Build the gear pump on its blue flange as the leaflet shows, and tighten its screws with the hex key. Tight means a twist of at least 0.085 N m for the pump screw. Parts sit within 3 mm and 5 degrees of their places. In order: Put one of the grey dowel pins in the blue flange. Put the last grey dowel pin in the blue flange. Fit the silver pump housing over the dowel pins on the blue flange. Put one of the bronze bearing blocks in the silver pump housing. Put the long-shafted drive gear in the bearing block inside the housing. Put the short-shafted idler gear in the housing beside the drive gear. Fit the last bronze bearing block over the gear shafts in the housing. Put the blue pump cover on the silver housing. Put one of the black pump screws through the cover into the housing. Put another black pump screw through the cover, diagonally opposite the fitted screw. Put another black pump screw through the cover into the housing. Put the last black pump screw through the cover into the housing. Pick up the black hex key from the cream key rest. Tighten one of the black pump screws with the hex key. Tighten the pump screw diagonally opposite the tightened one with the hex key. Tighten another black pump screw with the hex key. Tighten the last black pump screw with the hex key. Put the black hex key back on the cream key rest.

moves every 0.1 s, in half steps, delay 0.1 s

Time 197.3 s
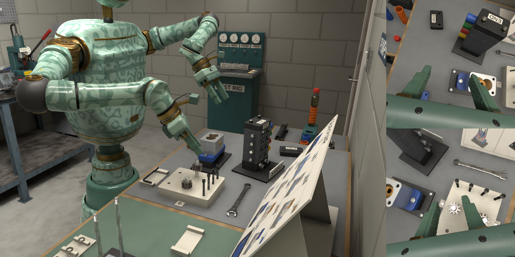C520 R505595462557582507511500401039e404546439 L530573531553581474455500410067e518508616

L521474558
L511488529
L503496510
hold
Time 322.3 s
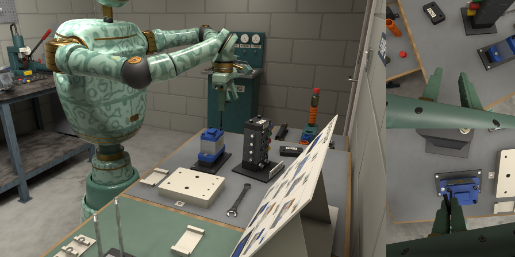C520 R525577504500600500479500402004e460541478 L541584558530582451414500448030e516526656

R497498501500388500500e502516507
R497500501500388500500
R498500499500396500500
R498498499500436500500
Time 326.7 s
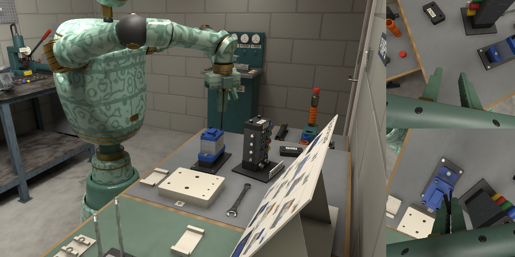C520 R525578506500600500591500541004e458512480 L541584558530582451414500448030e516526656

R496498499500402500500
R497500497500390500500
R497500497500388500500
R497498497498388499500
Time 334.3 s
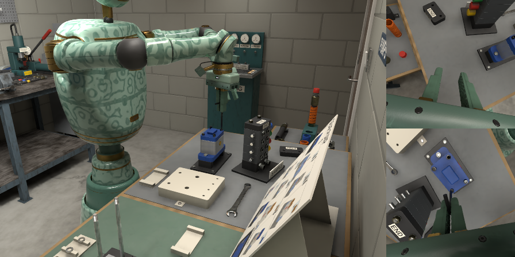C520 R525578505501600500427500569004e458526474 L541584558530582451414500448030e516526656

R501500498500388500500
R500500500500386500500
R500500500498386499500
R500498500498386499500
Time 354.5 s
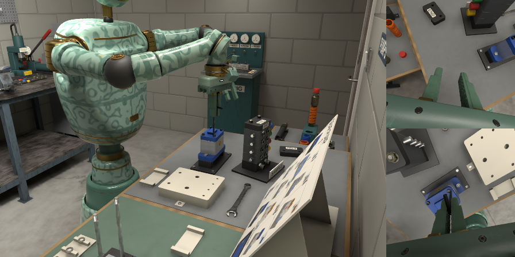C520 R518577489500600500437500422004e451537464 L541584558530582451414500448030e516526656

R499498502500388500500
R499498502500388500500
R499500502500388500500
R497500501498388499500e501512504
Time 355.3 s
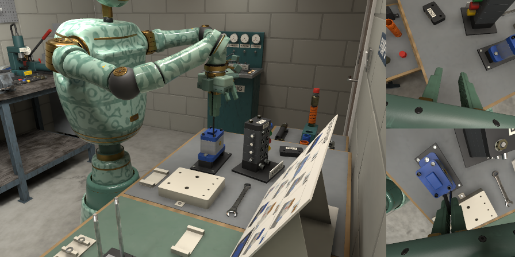C520 R518577490500600500571500429004e453546468 L541584558530582451414500448030e516526656

hold
R502502507500498500500
R504506512501496498500
R503508510501496498500
R501506504
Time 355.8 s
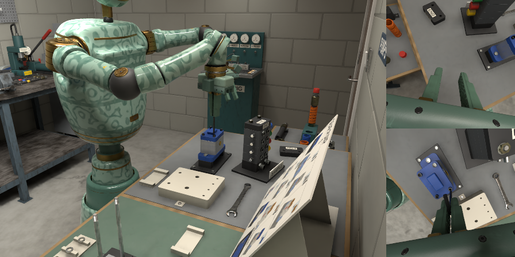C520 R518578491501600500572500431004e453548469 L541584558530582451414500448030e516526656

R500504500
R498504499
R497504501
R500504500500508500500
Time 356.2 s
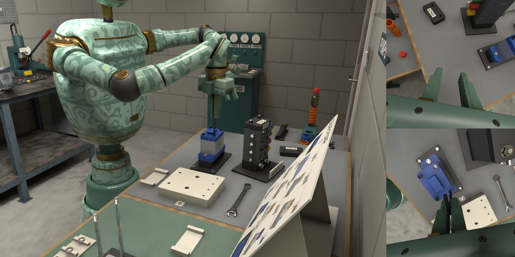C520 R518579491501600500572500431004e453548469 L541584558530582451414500448030e516526656

R500502500500550500500
R501500498500594500500
R501500498500612500500
R499500497500616500500
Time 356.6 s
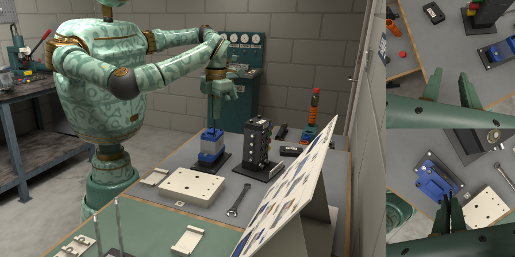C520 R518580491501600500532500405004e452544467 L541584558530582451414500448030e516526656

R499500497500616500500
R499500497499618502500
R497500497499616502500
R497500497500618500500
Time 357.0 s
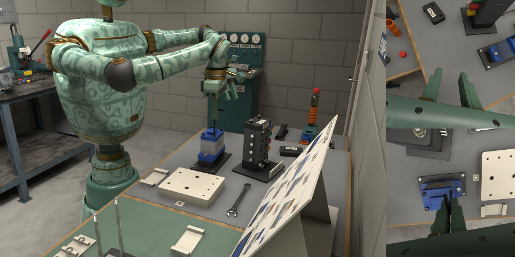C520 R518580491501600500458500409004e452539465 L541584558530582451414500448030e516526656

R496500499500616500500
R496500499499618502500
R496500499501618503500
R496500501500618500500
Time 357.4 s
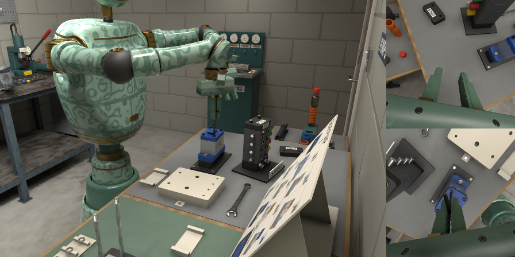C520 R518580490501600500403500476004e451532464 L541584558530582451414500448030e516526656

R497500501500616500500
R497500501502616501500
R497500501501616503500
R497500503499618502500
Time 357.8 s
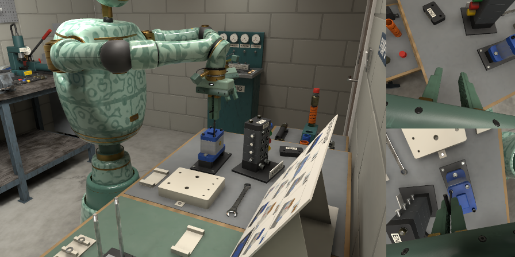C520 R517580490500600500421500561004e450526463 L541584558530582451414500448030e516526656

R499500504500620500500
R499500504500618500500
R499500502500616500500
R501500503500616500500e500462513
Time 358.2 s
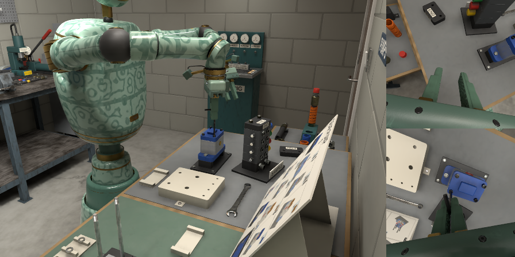C520 R517580491500600500498500600004e450519465 L541584558530582451414500448030e516526656

R501500503500618500500
R501500503500618500500
R502500501500618500500
R502498501501608498500e501482509
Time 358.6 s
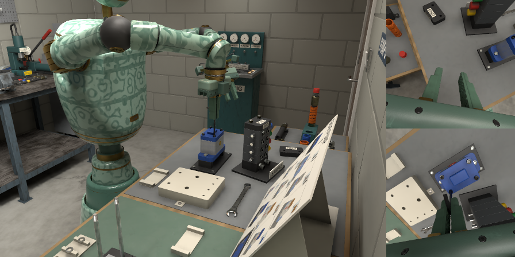C520 R517580491500600500576500565004e450512468 L541584558530582451414500448030e516526656

R500494500501562498500
R500490500500512500500
R500488500500480500500
R497488501498462499500
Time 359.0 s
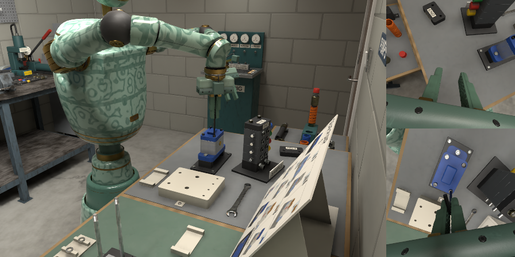C520 R518579491500600501597500522004e450509469 L541584558530582451414500448030e516526656

R496492499500432500500
R497496497500404500500
R497498497500390500500
R497500497500388500500
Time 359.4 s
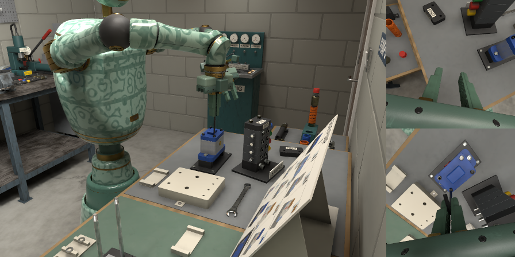C520 R517578491500600500568500574004e450514466 L541584558530582451414500448030e516526656

R497500497500386500500
R497500497500386500500
R499498497498388499500
R499498497498390499500
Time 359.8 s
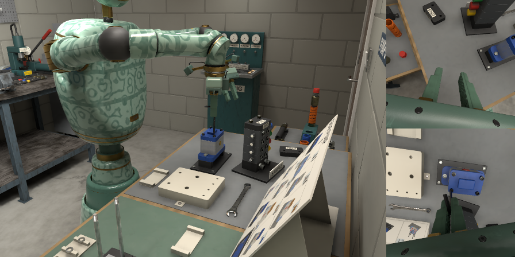C520 R517578490500600500488500599004e450522464 L541584558530582451414500448030e516526656

R499500497500390500500
R499500497500388500500
R501500496500386500500
R501498498500386500500
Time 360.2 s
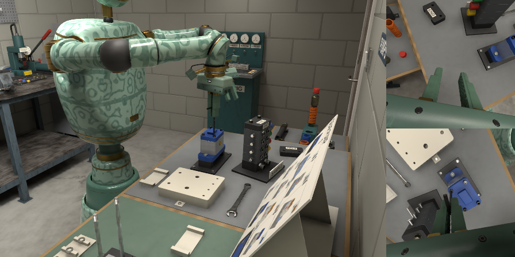C520 R517578490500600500418500557004e450528463 L541584558530582451414500448030e516526656

R500498500500388500500
R500498500499386497500
R500500500501386498500
R500500500500388500500e501518503
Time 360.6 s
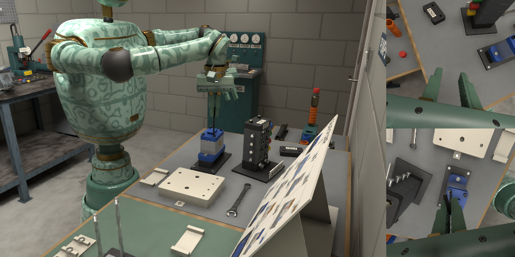C520 R517578489500600500403500475004e451535463 L541584558530582451414500448030e516526656

R502500501498388499500
R502498501498388499500
R499498502500388500500
R497498501500388500500
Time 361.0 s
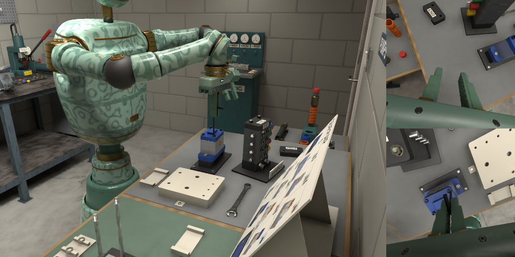C520 R518578489500600500446500416004e451538464 L541584558530582451414500448030e516526656

R497500501500386500500
R497500501500388500500
R497500501500386500500
R497498503501396498500
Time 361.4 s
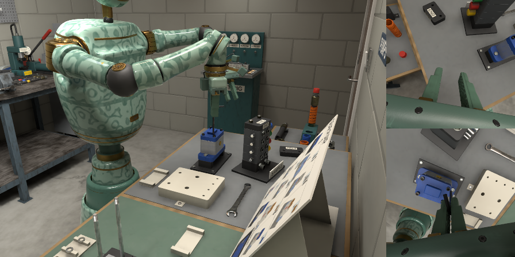C520 R518578489500600500538500408004e452546467 L541584558530582451414500448030e516526656

R497498501500436500500
R500500500500476500500
R500500500
hold
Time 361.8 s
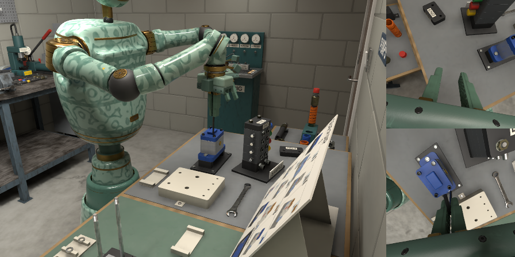C520 R517577489501600500571500430004e453548468 L541584558530582451414500448030e516526656

R499498502
R502502507500496500500
R506508513500494500500
R505508510500496500500
